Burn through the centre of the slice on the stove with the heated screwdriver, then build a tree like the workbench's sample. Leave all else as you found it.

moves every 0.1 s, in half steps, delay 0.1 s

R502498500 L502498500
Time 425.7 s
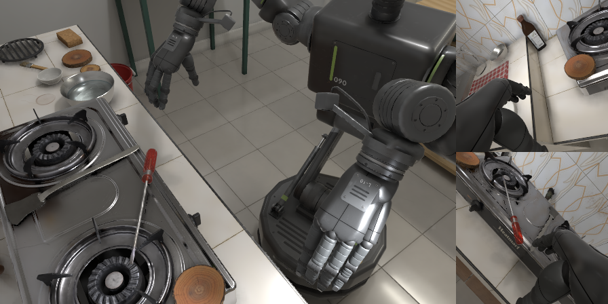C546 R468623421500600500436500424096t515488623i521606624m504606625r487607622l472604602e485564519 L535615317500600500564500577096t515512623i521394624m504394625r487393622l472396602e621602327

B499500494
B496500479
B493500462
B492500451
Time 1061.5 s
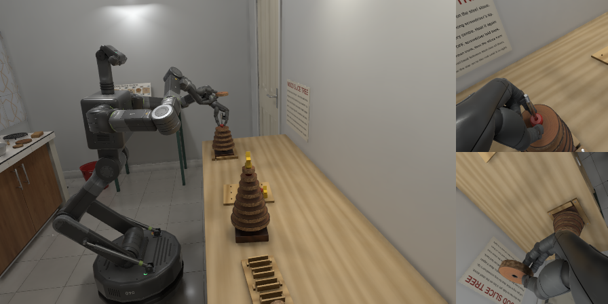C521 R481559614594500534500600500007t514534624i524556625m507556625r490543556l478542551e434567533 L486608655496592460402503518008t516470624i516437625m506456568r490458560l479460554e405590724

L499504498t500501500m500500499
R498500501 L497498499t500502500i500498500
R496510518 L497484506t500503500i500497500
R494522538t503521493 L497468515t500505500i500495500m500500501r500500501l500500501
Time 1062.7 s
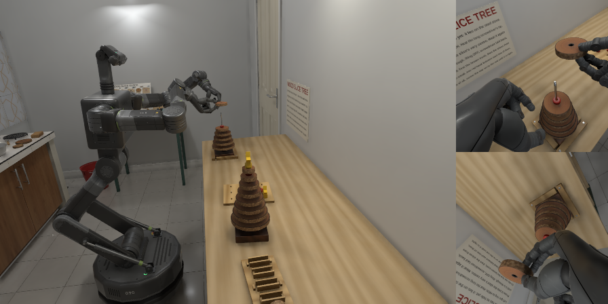C521 R478578644594502533498600500008t515534625i524556625m507556625r490543556l478542551e438573559 L472584680489592461405501531019t515477624i515429625m507457574r490458565l478460558e394580737

R493538557 L459442557499512503500r500501501
R492528543 L467458543499510503500l501500501
R495516524 L481474524
L492488507
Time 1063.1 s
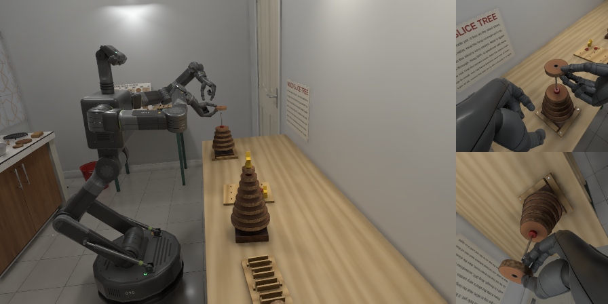C521 R477585654594503533497600500008t515534625i524556625m507556625r490543556l478542551e438576567 L465575690485591462407500537019t515477624i515429625m507457574r490459566l479461560e390575740

hold
hold
hold
hold
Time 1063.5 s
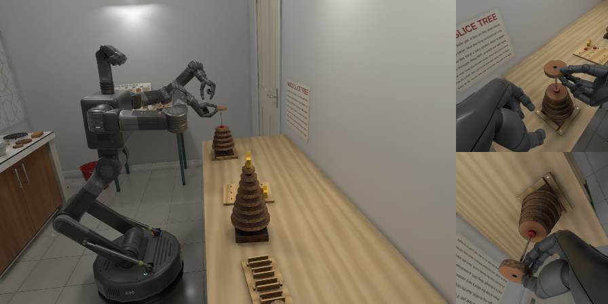C521 R477585654594503533497600500008t515534625i524556625m507556625r490543556l478542551e438576567 L465574690485591462407500537019t515477624i515429625m507457574r490459566l479461560e390575740

hold
R497498495
hold
hold
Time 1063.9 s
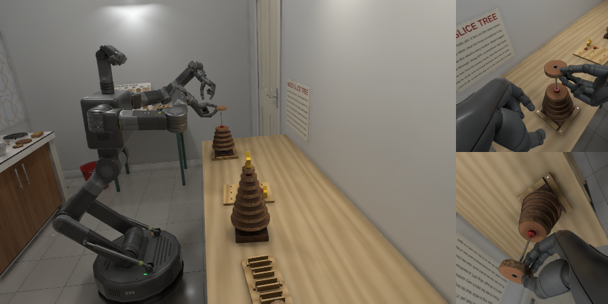C521 R477585654594503534497600500008t515534625i524556625m507556625r490543556l478542551e438576567 L465574690485591462407500537019t515477624i515429625m507457574r490459566l479461560e390575740

hold
R497502499
R497508499
R497514499
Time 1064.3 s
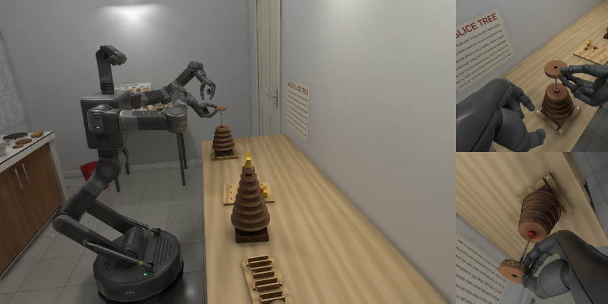C521 R477586654594503533497600500008t515534625i524556625m507556625r490543556l478542551e438577567 L465574690485591462407500537019t515477624i515429625m507457574r490459566l479461560e390575740

R496516497
R496516497
R498516497
R499524498
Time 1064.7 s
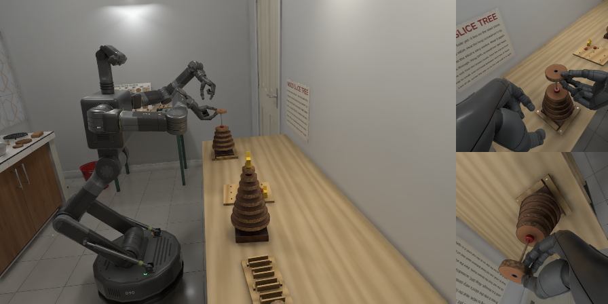C521 R477590654594503533497600500008t515534625i524556625m507556625r490543556l478542551e438579567 L465574690485591462407500537019t515477624i515429625m507457574r490459566l479461560e390575740

R499532498
R498544497 L502494492500496500500
R496550497 L510488485500490500500
R496542497 L513484479500486500500
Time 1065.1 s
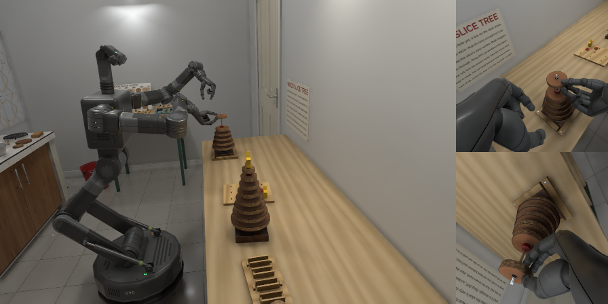C521 R477598654594503533497600500008t515534625i524556625m507556625r490543556l478542551e437582566 L465574689486591462406500535019t515477624i515429625m507457574r490459566l479461560e390575740

R498528497 L516482475502482499500
R498516497 L518480474502480499500
R499510498t502517494i498493497m499492496 L519478473500480500500
R499502498t501506498i499498499m500497499 L521478472500478500500
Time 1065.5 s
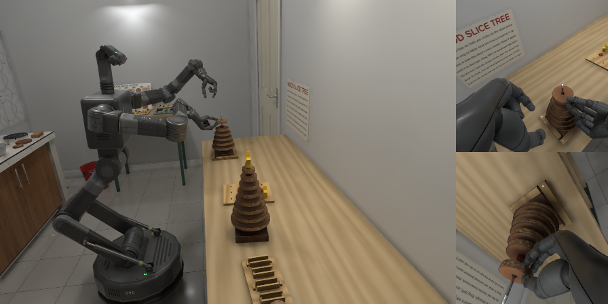C521 R477604654594503533497600500008t515534625i524556625m507556625r490543556l478542551e436586565 L470571685491591461403500522019t515477624i515429625m507457574r490459566l479461560e393573738

Rt500499500i500501500m500501500 L521478472500478500500
R496494497t500499500i500501500m500501500 L519480473500480500500
R494496497t500498500i500502500m500502500 L518480474500482500500
R490500494t500498500i500502500m500502500 L515482478502484499500
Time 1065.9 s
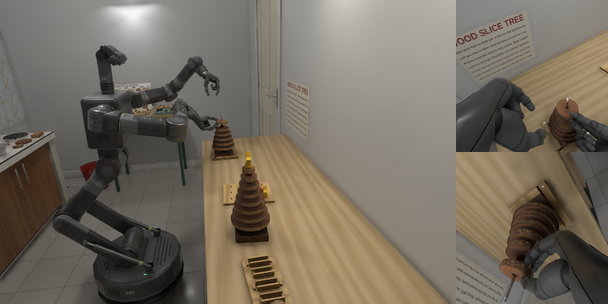C521 R476604654594503533497600500012t515531625i524559625m507558626r490543556l478542551e436586565 L475566679497591459400499506019t515477624i515429625m507457574r490459566l479461560e399570733

R487504493t500496500i500504500m500506500r500499501l500499501 L511486483501488497500
R484506493t500499500i500504500m500505500r500497503l501498504 L505492488499494498500
R483504494r500498506l500499503
R482500492l501498505
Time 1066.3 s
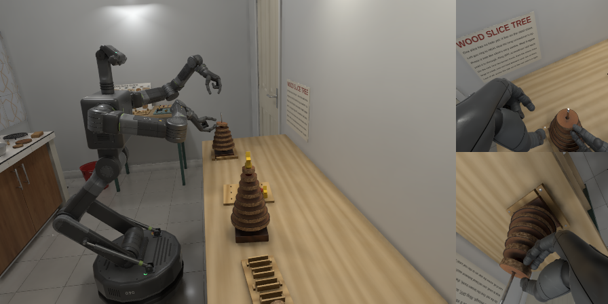C521 R474605653594503534497600500019t515529625i524563625m507563626r490540558l478541553e436587565 L477565677500591459400500500019t515477624i515429625m507457574r490459566l479461560e401568732

R479492491t500501500r500500503l500500503
R475478489501500502500i499500500r500500502l500500503
R474460489502502503500r500500502l500500502
R475438491506506506500r500500502
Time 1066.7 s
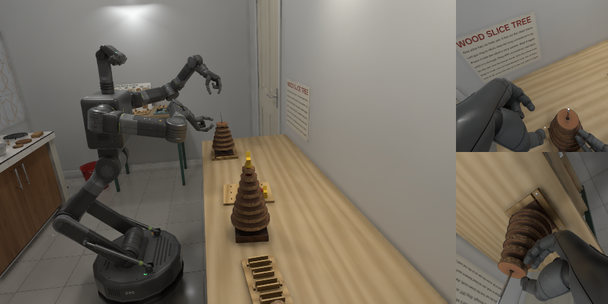C521 R470603651594504533496600500019t515530625i524563625m507564626r490540563l478540557e436587564 L477565677500591459400500500019t515477624i515429625m507457574r490459566l479461560e401568732

R478424489512510509500r500500502
R492420477518514513500r500500502l501500501
R505428460523518517500e507456476
R523440439524520519500e508442445
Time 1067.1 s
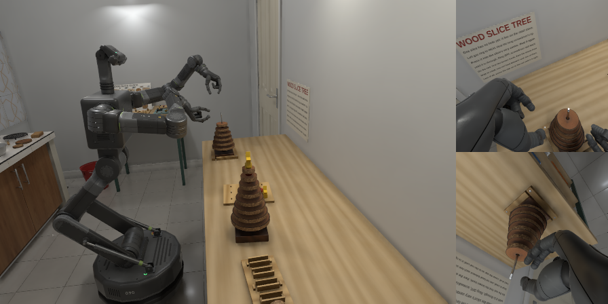C521 R467586646596509525487598513019t515530625i523563625m507564626r490540566l479540559e438579563 L477565677500591459400500500019t515477624i515429625m507457574r490459566l479461560e401568732

R534452422524520519500l500499501e503460427 L498496497
R540462411525520520500e496490422
R543462408527520519500
R543466408524520519500
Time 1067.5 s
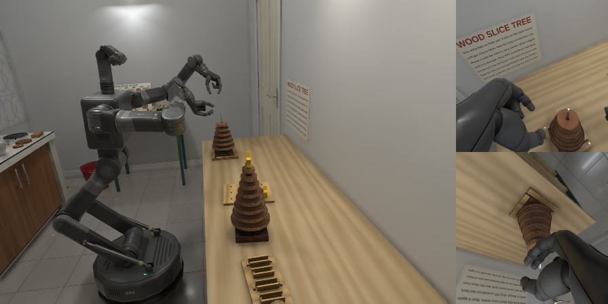C521 R476578628597520513476591534019t515530625i523563625m507564626r490540566l479539560e437574547 L477564677500591459400500500019t515477624i515429625m507457574r490459566l479461560e401568732

R543466408524520519500
R543464408524520519500
R543464408524520519500
R543464405524520519500
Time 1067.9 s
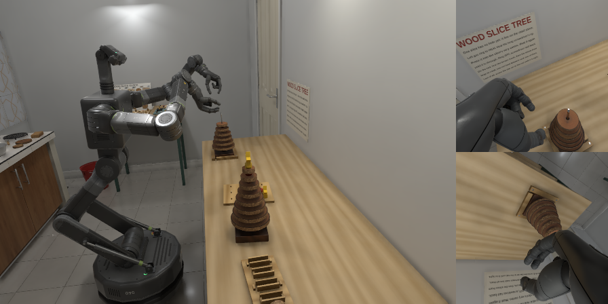C521 R485571609595532504471580553019t515530625i523563625m507564626r490540566l479539560e434574534 L477564677500591459400500500019t515477624i515429625m507457574r490459566l479461560e401568732

R543466408524520519500
R543464408524520519500
R542466410524520519500
R537470422522518515500
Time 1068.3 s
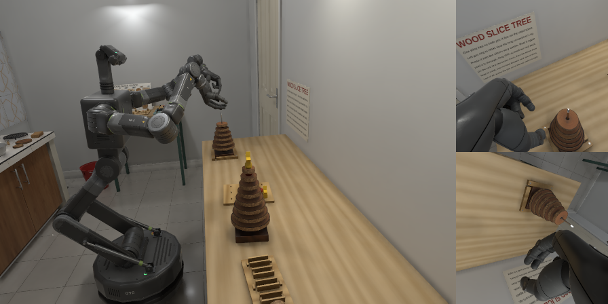C521 R494565589589545498469564570019t515530625i523563625m507564626r490540566l479539560e431573525 L477564677500591459400500500019t515477624i515429625m507457574r490459566l479461560e401568732

R528476439516514512500
R513484465508508507500
R502492487
hold
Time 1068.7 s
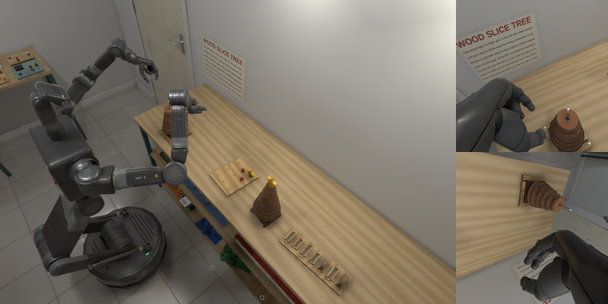C549 R465723504572551547431556545019t515530625i523563625m507564626r490540566l479539560e444732417 L392725570524591467419500442019t515477624i515429625m507457574r490459566l479461560e297729570

hold
hold
hold
R498500500
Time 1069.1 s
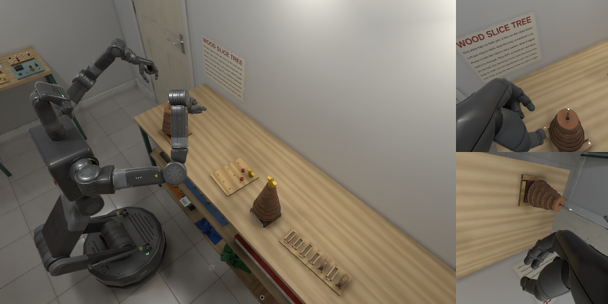C549 R465723504572551547431556545019t515530625i523563625m507564626r490540566l479539560e444732417 L392725570524591467419500442019t515477624i515429625m507457574r490459566l479461560e297729570

hold
hold
hold
B500498500
